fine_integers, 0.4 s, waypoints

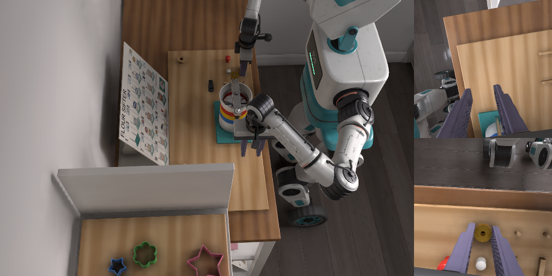R 350 -206 27, 0 0 -100, 9 100 0, 29. L 395 323 270, -1 0 -100, 100 -1 -1, 38. Base. Camera 602 1020 1569, -5 -50 -86, -100 5 2
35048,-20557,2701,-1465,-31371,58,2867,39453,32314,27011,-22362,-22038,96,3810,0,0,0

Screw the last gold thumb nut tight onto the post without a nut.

35020,-18950,12046,1827,-31405,25,7,39438,32341,27016,-22363,-22039,95,3810,-7,1,1
